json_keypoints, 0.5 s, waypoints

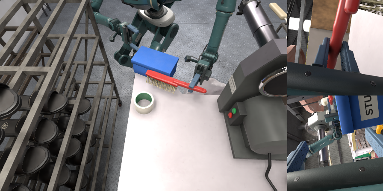R 255 225 116, 0 100 0, 1 0 -100, 110. L 297 639 132, 96 26 -3, -5 5 -100, 22. Camera 710 829 730, -33 -43 -84, -74 67 -4
{"right": {"points": [254.5, 105.3, 115.0, 253.8, 225.0, 180.5, 255.2, 225.6, 50.5]}, "left": {"points": [181.6, 607.8, 135.9, 296.4, 640.4, 111.3, 298.3, 638.1, 153.0]}}

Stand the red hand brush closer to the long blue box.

{"right": {"points": [254.6, 105.5, 114.6, 253.8, 225.2, 180.2, 255.4, 225.9, 50.2]}, "left": {"points": [174.8, 601.7, 80.0, 291.0, 630.6, 66.9, 291.7, 629.5, 87.4]}}
